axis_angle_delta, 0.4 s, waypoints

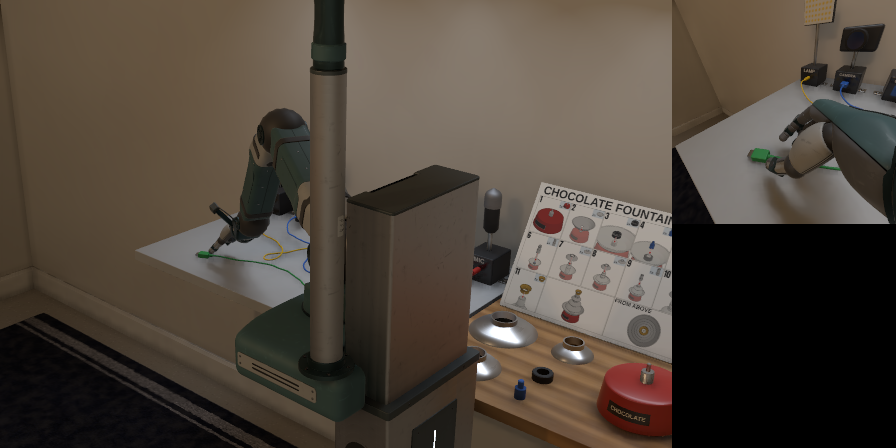R 730 -301 38, 67 23 -71, 35 -94 2, 19, tips 15 23 125, 15 71 125, 7 43 74. Base. Camera -892 1118 946, 61 -70 -37, -75 -66 1

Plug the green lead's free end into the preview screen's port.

position: 2.8 1.2 -2.4; rotation: -0.19 0.55 0.81 3.6; gripper: 1.9; thumb: 0.0 0.0 0.0; index: -0.1 -0.1 0.0; middle: 0.0 0.0 0.0
base: 0.0 0.0 0.0
